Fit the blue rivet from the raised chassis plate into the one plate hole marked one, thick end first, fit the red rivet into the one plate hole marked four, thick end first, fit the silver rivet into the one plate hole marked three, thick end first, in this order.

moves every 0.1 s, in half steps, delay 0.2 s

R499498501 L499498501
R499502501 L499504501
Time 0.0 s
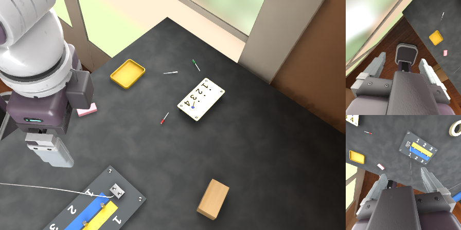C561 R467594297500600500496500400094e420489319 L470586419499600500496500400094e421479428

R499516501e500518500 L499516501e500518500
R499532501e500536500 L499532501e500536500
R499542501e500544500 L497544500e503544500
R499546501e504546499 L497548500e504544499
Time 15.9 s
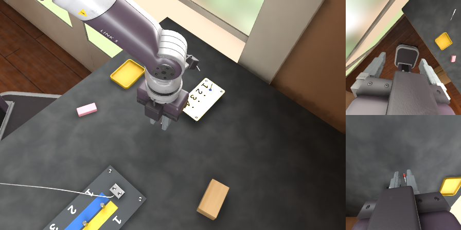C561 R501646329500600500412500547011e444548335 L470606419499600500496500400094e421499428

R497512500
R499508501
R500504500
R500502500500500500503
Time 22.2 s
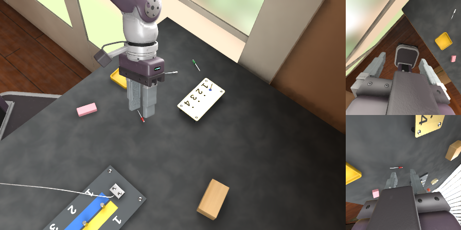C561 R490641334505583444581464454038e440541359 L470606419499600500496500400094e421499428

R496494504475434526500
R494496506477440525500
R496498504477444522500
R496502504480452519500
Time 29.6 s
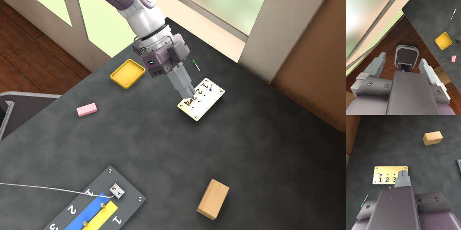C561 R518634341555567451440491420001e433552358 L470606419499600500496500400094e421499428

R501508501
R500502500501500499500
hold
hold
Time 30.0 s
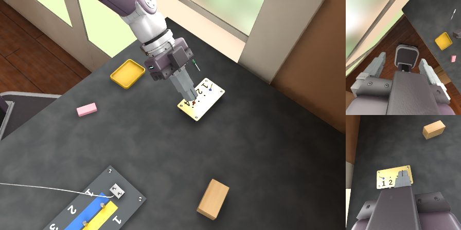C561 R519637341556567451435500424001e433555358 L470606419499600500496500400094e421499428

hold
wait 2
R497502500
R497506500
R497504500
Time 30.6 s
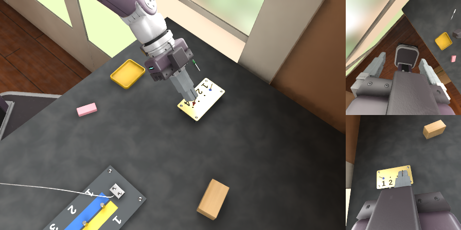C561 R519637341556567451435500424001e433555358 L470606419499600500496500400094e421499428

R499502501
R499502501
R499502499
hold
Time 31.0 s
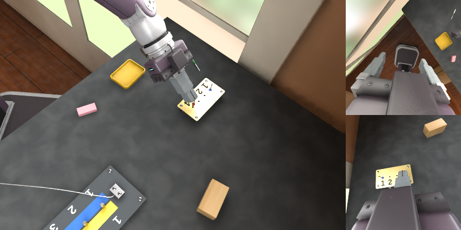C561 R519638342556567451435500424001e433556358 L470606419499600500496500400094e421499428

R497502500
R497502500
hold
R497500500
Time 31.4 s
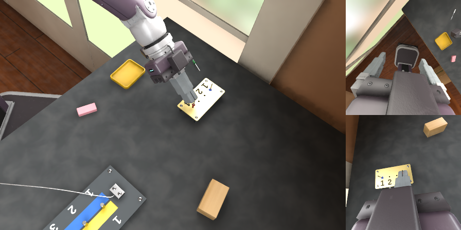C561 R519639341556567451435500424001e433557358 L470606419499600500496500400094e421499428

hold
hold
hold
R497504500
R497508500
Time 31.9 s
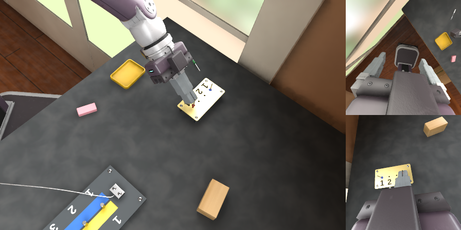C561 R519639341556567451435500424001e433557358 L470606419499600500496500400094e421499428

R499508499
R499506499
hold
hold
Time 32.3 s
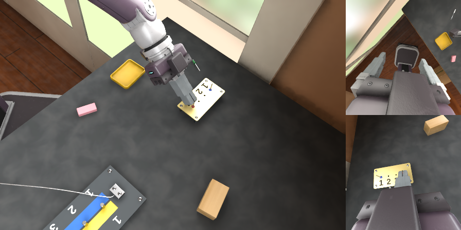C561 R519642341556567451435500424001e434559358 L470606419499600500496500400094e421499428

hold
R497496500500500500510
R497496500500500500508
hold
hold
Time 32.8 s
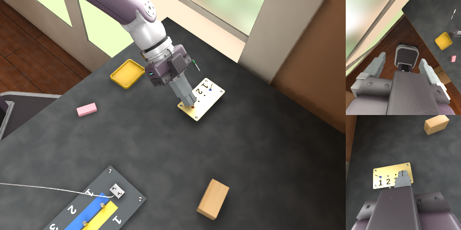C561 R519641341556567451435500424011e434559358 L470606419499600500496500400094e421499428

hold
hold
R488490508496496501500
R481480518491490503500
R478478521484480510500
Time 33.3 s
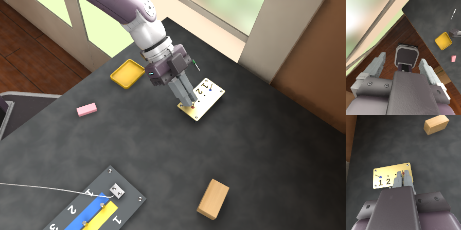C561 R519641342556567451435499424008e433558359 L470606419499600500496500400094e421499428

R478480521474468516500
R483484522464458520500
R485490522458452523500
R488494520456450526500
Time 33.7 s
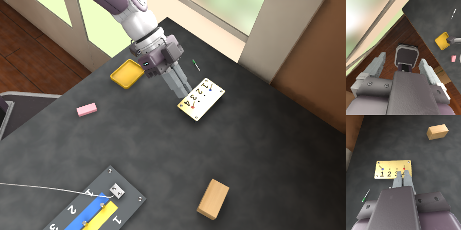C561 R515637347560565453452481414008e430553361 L470606419499600500496500400094e421499428

R490496518454448527504
R491496517456448526500
R491498517454448524504
R493500515454448524500
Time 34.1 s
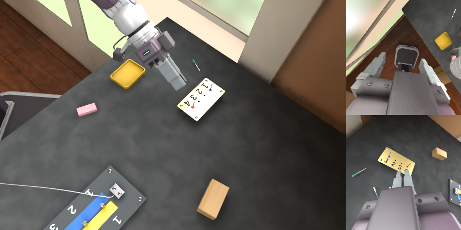C561 R513636351565561456495445416012e429550363 L470606419499600500496500400094e421499428

R493500515454448524505
R493498515453448523500
R493500515454448522505
R493500515454448522500
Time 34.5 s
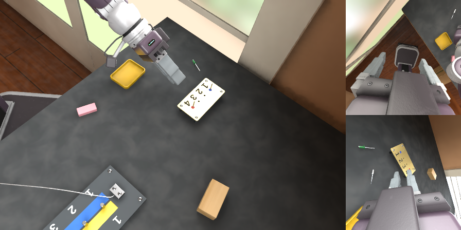C561 R511636355570560462537423447021e428547364 L470606419499600500496500400094e421499428

R493500515453448520504
R491500517453448520500
R491502517453448520505
R493502515453448520500
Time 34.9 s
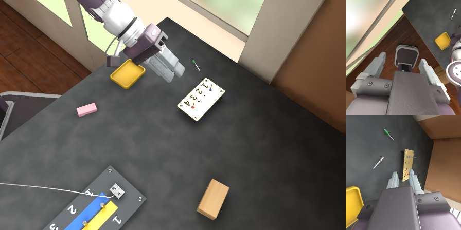C561 R510637359574560470562422498030e428545364 L470606419499600500496500400094e421499428

R494502517453446517500
R494502517453446517500
R493502515454446516500
R493502515454446516500
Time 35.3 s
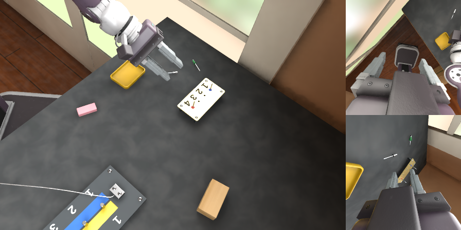C561 R509638363576562478563441551035e429543364 L470606419499600500496500400094e421499428

R493502515456446515503
R494504514457448513500
R493506513462452512500
R494506511469460508500
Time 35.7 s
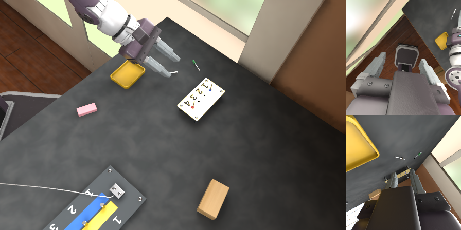C561 R507639366575565488538473588038e430541363 L470606419499600500496500400094e421499428

R496508510476468507500
R496510507483476505500
R497510503489484503500
R499504501494492500500
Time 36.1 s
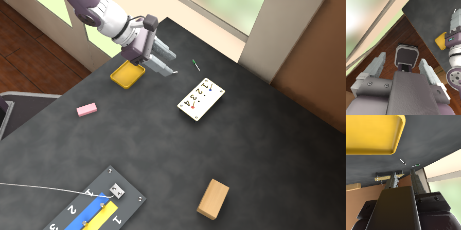C561 R507641369573568494512496599038e431541362 L470606419499600500496500400094e421499428

R499500501
hold
R497498500
hold
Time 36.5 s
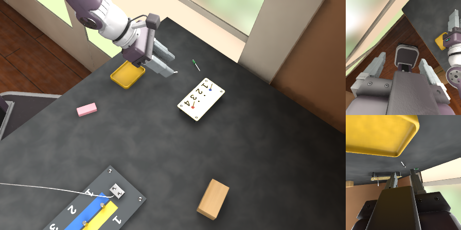C561 R506642369573568495506500600038e431542362 L470606419499600500496500400094e421499428

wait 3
R497506500500500500473
R497514500
R499518501
R499516501
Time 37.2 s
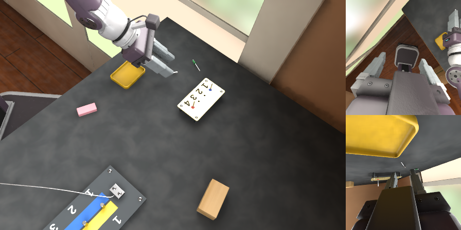C561 R506643369573568495506500600018e431544363 L470606419499600500496500400094e421499428

R497512500
R497508500
R499504499
R499502499500500500503
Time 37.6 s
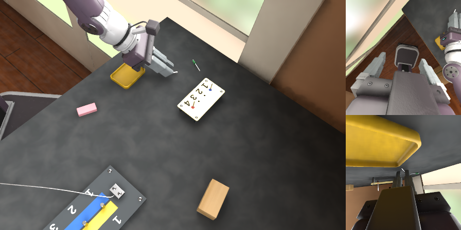C561 R506647369573568495506500600011e432547363 L470606419499600500496500400094e421499428

R499502499
hold
R499502501500500500495
hold
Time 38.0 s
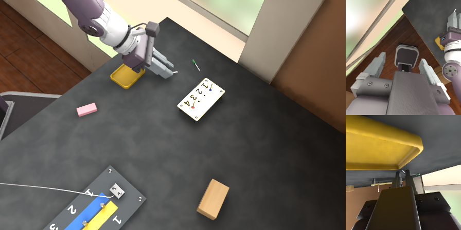C561 R506647369573568495506500600014e432547363 L470606419499600500496500400094e421499428

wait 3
R499500499
R499500499500500500503
R499500499500500500503
R499500499500500500496
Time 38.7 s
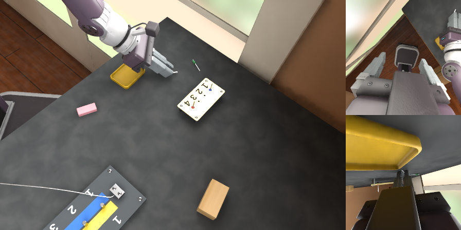C561 R506647369573568495506500600008e432547363 L470606419499600500496500400094e421499428

hold
hold
hold
R499500499500500500495
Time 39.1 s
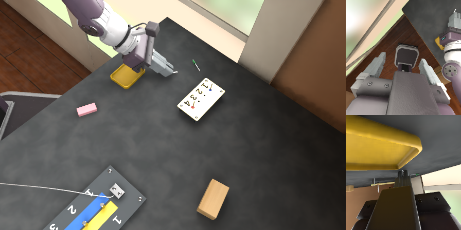C561 R506647369573568495507500600003e432547363 L470606419499600500496500400094e421499428

hold
hold
hold
hold
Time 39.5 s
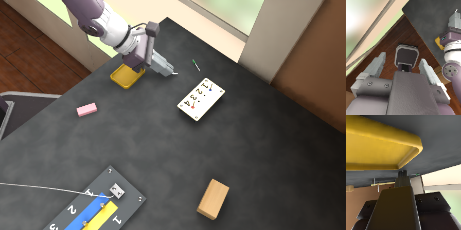C561 R506647369573568495507500600001e432547363 L470606419499600500496500400094e421499428

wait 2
R499486499504506499500
R502472496510512499500
R504466493518524496500
R504470490527534494500e501482504 Le501504499
R507474487536544491500
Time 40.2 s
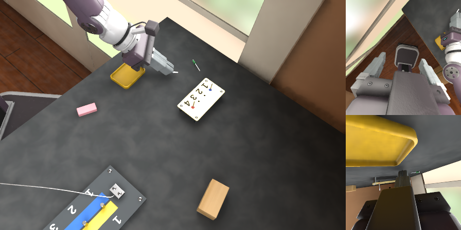C561 R507644368573568494513494599001e431544363 L470606419499600500496500400094e421499428

R510478485541552488500
R512482483544554485500
R510486482546556484500
R510488482547556483500
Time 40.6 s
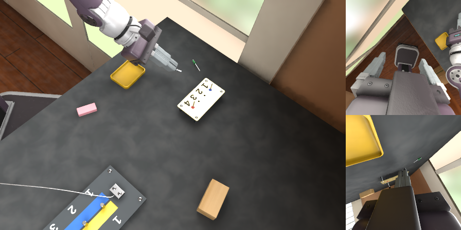C561 R509639366575564486545465582001e431542363 L470606419499600500496500400094e421499428

R509488483547554483500
R509490483547554483500
R509492483547554483500
R512492483547552483500
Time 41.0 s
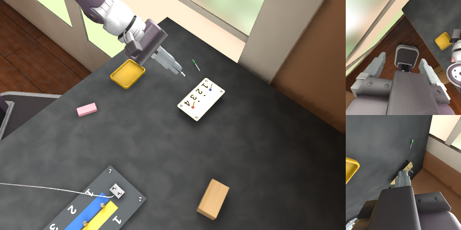C561 R512636362576561477565434539001e430544364 L470606419499600500496500400094e421499428

R512492483547552480500
R509490483546554478500
R509490483546554478500
R510492485547552477500
